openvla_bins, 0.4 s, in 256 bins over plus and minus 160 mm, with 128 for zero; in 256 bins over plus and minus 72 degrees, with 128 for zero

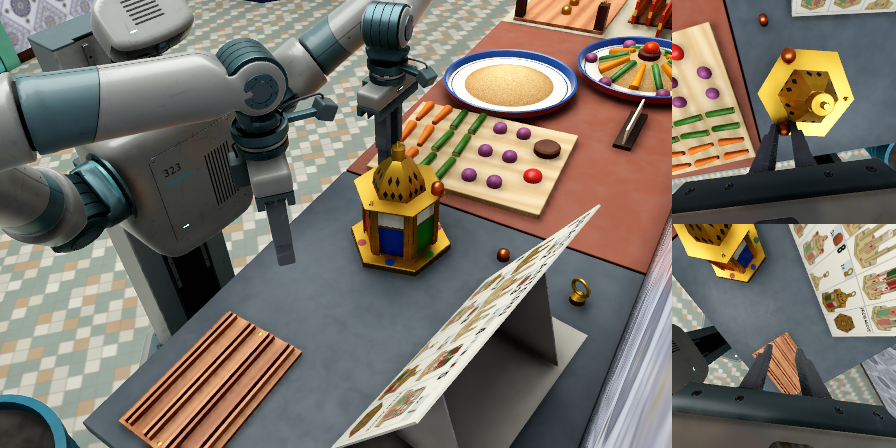R -76 28 805, 8 74 67, 23 64 -73, 42. L 102 -129 1088, 8 74 67, -59 57 -56, 22. Base. Camera 794, -8 -74 -67

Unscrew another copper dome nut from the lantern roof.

128 128 128 128 128 128 85 128 128 128 133 171 167 73 128 128 128
